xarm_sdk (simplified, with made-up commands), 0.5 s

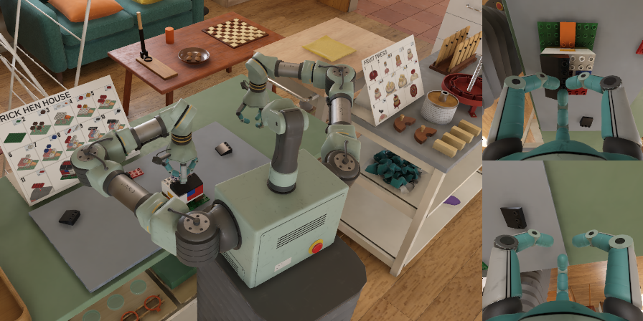R 548 -319 950, 0 0 -100, -54 -84 0, 32, tips 0 -24 133, 21 13 132, -21 12 133. L 417 58 960, 0 3 -100, 78 63 2, 12, tips 0 14 133, 12 -7 133, -13 -7 133. Base. Camera -549 553 1965, 61 -46 -65, -56 -83 6
right.set_servo_cartesian([548.4, -318.5, 949.9, -180.0, 0.2, -33.0])
right.set_gripper_position(194)
right.move_thumb(0.0, -23.9, 132.7)
right.move_index(21.1, 12.5, 132.4)
right.move_middle(-21.0, 12.0, 132.6)
left.set_servo_cartesian([416.7, 57.7, 959.6, 178.8, -1.2, 129.1])
left.set_gripper_position(74)
left.move_thumb(0.0, 14.3, 132.8)
left.move_index(12.0, -7.1, 132.9)
left.move_middle(-12.5, -6.8, 132.7)
base.move(0.0, 0.0, 0.0)

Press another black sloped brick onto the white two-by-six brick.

right.move_thumb(0.0, -23.7, 132.4)
right.move_index(21.1, 12.5, 132.2)
right.move_middle(-21.1, 12.1, 132.6)
left.set_servo_cartesian([393.5, 66.2, 970.1, 178.8, -1.3, 129.1])
left.set_gripper_position(78)
left.move_thumb(0.0, 15.1, 132.9)
left.move_index(12.4, -7.2, 132.9)
left.move_middle(-13.0, -6.9, 132.7)
base.move(-0.1, 0.0, 0.0)
